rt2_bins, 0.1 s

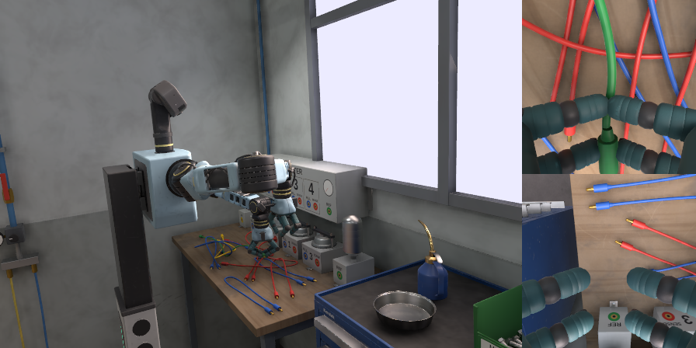R 358 -258 241, -1 0 -100, 0 100 0, 23, tips 19 -20 109, 19 20 109, -19 20 109, -19 -20 109. L 403 13 64, 0 1 -100, 93 -36 0, 0, tips 19 6 107, 19 -7 108, -19 -12 106, -19 11 106. Base. Camera -238 -1372 674, 42 89 -17, 90 -44 -7

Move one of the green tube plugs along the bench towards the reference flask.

0 128 128 128 128 128 128 201 128 128 128 128 128 128 128 128 128 128 128 128 125 124 116 128 127 124 254 128 128 128 128 128 128 128 128 128 128 128 128 128 128 128
